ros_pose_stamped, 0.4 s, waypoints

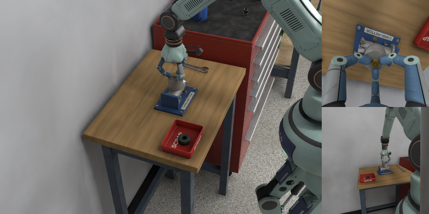R 441 -259 114, 0 0 -100, 65 76 0, 25, tips 0 -20 132, 18 10 133, -18 10 132. Base. Camera 538 982 1054, -2 -75 -66, -100 7 -5
pose: {position: {x: 0.4412, y: -0.2588, z: 0.1139}, orientation: {x: -0.347, y: -0.938, z: -0.001, w: 0.002}}
gripper: {position: 0.0249}
thumb: {thumb_x: 0.0000, thumb_y: -0.0203, thumb_z: 0.1323}
index: {index_x: 0.0176, index_y: 0.0099, index_z: 0.1327}
middle: {middle_x: -0.0181, middle_y: 0.0104, middle_z: 0.1324}
base: {forward: 0.0000, left: 0.0000, turn_left: 0.000}

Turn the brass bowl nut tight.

pose: {position: {x: 0.4413, y: -0.2585, z: 0.1141}, orientation: {x: 0.045, y: -0.999, z: -0.001, w: 0.003}}
gripper: {position: 0.0160}
thumb: {thumb_x: 0.0000, thumb_y: -0.0153, thumb_z: 0.1323}
index: {index_x: 0.0126, index_y: 0.0079, index_z: 0.1327}
middle: {middle_x: -0.0141, middle_y: 0.0084, middle_z: 0.1324}
base: {forward: 0.0001, left: 0.0000, turn_left: 0.000}
